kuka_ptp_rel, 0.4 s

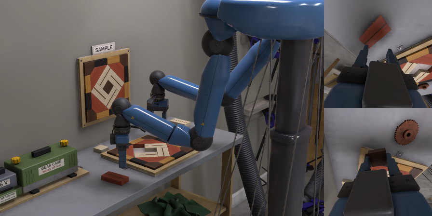R joints -23 28 79 0 -107 84, 555 -16 84, 0 0 -100, -87 -49 0, 48. L joints 29 3 113 0 -115 17, 395 386 73, 1 0 -100, 72 -70 1, 54. Torso joints 752. Base. Camera -868 1646 852, 61 -73 -30, -76 -64 0

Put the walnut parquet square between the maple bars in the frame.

R: PTP_REL {A1 -10.45, A2 -0.62, A3 0.94, A4 0.13, A5 -0.32, A6 2.99}
R: GRIP(38.9)
